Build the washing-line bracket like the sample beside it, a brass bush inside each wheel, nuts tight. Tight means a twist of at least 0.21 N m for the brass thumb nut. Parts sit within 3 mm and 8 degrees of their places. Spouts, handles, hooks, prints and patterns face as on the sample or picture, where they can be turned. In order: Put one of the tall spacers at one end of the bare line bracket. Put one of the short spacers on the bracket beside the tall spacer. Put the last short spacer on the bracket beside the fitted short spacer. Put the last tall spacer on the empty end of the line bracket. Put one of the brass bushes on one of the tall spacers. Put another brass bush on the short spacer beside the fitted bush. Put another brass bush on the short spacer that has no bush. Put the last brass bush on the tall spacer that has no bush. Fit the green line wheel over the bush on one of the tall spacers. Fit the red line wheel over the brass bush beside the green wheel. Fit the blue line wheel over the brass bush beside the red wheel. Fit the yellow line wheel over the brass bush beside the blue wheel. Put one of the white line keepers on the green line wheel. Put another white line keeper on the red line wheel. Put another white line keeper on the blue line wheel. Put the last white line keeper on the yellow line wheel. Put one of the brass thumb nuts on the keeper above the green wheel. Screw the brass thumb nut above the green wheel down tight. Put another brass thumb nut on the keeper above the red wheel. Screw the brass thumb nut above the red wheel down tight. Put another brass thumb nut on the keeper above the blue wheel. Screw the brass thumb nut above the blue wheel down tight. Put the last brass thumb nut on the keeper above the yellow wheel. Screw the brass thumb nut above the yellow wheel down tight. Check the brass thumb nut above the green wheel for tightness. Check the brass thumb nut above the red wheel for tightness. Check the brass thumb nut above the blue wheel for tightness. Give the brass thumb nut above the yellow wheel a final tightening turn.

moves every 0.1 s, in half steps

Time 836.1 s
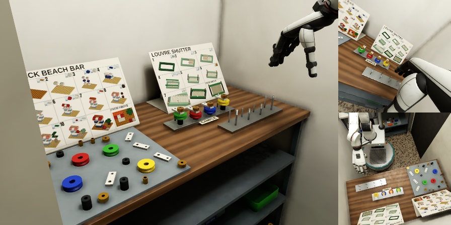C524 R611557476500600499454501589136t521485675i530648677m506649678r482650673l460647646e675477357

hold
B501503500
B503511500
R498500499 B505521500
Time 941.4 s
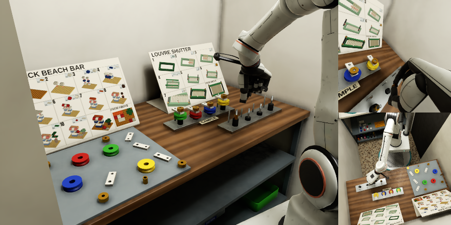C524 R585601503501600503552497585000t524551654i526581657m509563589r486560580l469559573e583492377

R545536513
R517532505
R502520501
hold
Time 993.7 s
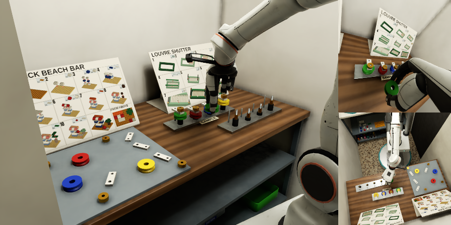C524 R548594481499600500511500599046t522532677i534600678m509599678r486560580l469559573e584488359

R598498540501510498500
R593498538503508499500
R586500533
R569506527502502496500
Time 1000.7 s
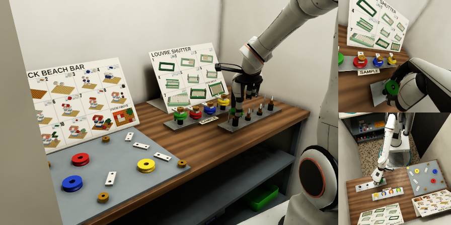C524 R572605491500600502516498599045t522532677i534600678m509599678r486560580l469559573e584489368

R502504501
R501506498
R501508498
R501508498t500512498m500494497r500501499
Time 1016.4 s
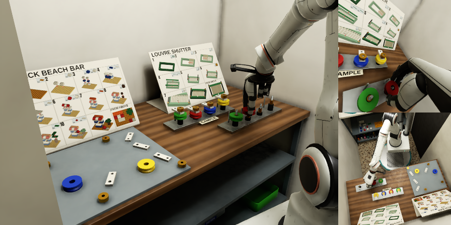C524 R588609504500600502516498599046t521532677i534600678m510599678r486561579l469559573e587492380

hold
R500500496
R502500496
R503500499
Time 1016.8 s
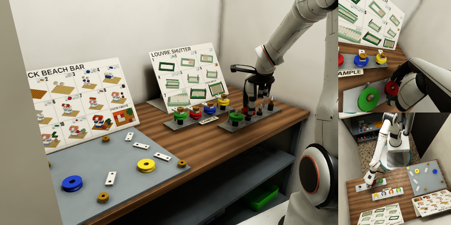C524 R588609504500600502516498599046t521532677i534600678m510599678r486561579l469559573e587492380

hold
R502500501
R500500500
R498500499
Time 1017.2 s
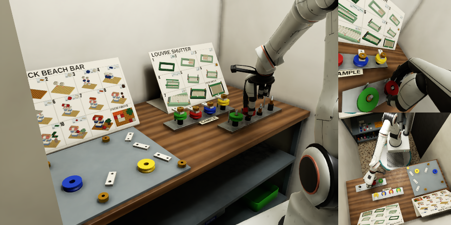C524 R588609505500600502516498599046t521532677i534600678m510599678r486561579l469559573e587493381

R497498497
R500500496
R501502498
R503506499
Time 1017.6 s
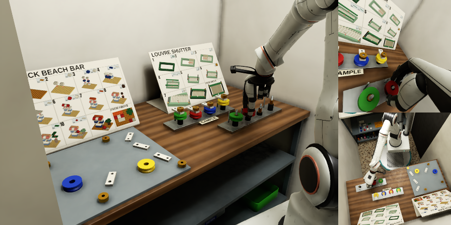C524 R588610504500600502516498599046t521532677i534600678m510599678r486561579l469559573e587493381

R501508498
R501508498
R500508500
R500508500
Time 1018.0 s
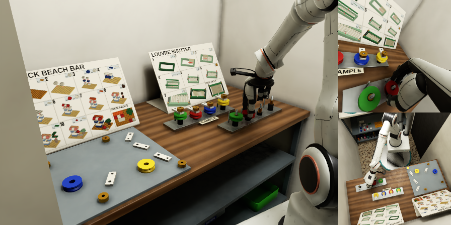C524 R588612504500600502516498599046t521532677i534600678m510599678r486561579l469559573e587493382

R501508498
R501506498
R501504498
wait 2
Rt501506499i500497499m500496499
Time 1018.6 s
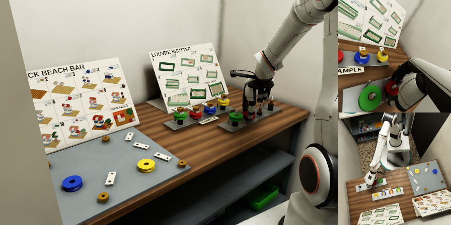C524 R588614504500600502516498599046t521532677i534600678m510599678r486561579l469559573e587493383

Rt500499500i500499500m500499500
Ri500501500m500501500
Rt500499500i500502500m500502500
Rt500499500i500503500m500503500
Rt500498500i500503500m500503500
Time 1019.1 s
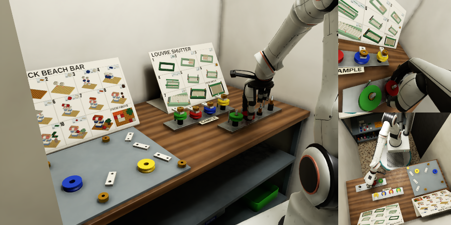C524 R588614504500600502516498599051t521530677i534602678m510602679r486561579l469559573e587493383

Rt500494500i500506500m500508500r500498505l500499502
Rt500495500l501497508
Rt500497500m499504499r500498510l500499506
Rr500498507l501499503
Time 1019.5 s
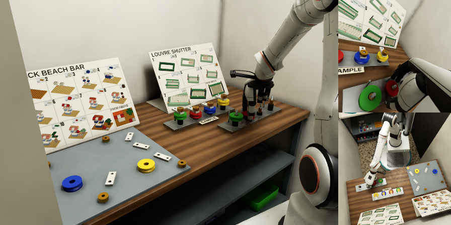C524 R588614504500600502516498599062t521525677i534608678m509608678r486558588l469557579e587493383

Rr499500505l501500502
Rr500500503l501500502
Rr500500503l500500502
Rl500500502
Rr500499502l500500502
R499490497l500500502
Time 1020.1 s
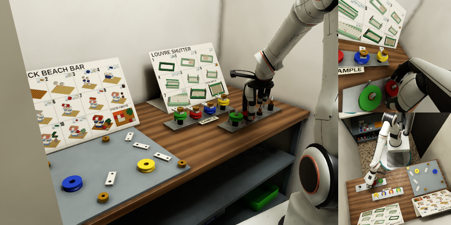C524 R588614504500600502516498599062t521525677i534608678m509608678r486557593l469556582e587493383

R499472497
R499446497t500499500i500501500m500501500l501499501
R499420497500498500500l501499501
R479418484500494500500l501499501
